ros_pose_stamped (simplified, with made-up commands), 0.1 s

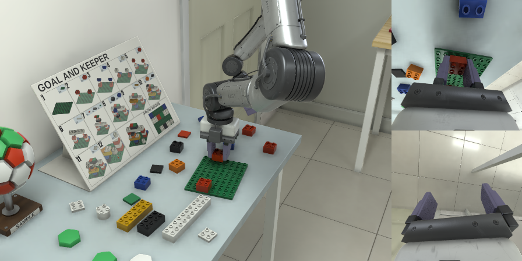R -101 -195 684, -37 36 -85, 37 90 22, 94. L 131 238 788, 0 0 -100, -86 50 0, 31. Base. Camera 393 1302 1492, -16 -85 -50, -98 19 -1
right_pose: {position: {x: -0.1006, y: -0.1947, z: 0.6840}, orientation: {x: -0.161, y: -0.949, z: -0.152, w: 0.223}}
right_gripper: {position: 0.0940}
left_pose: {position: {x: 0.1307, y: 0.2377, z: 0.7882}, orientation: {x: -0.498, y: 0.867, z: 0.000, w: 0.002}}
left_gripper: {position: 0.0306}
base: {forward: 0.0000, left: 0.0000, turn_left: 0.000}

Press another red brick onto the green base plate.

left_pose: {position: {x: 0.1307, y: 0.2377, z: 0.7862}, orientation: {x: -0.498, y: 0.867, z: 0.000, w: 0.002}}
left_gripper: {position: 0.0005}
base: {forward: -0.0001, left: 0.0000, turn_left: 0.000}
